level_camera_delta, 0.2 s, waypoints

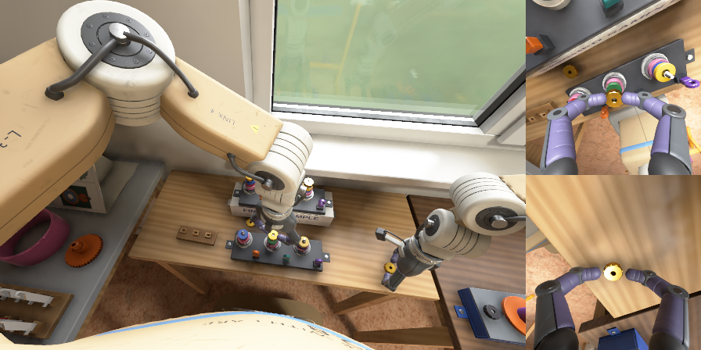R 326 581 141, 0 100 0, 61 0 79, 33, tips 0 -25 130, 0 24 130. L 26 518 206, -1 100 1, 87 1 -50, 19, tips 0 19 130, 0 -17 131. Base. Camera 585, 0 79 61, 100 0 0

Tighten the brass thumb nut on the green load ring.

R501499500501500500501t500499500i500500500 L503500497499508499485t500483488i500531478 B500500500
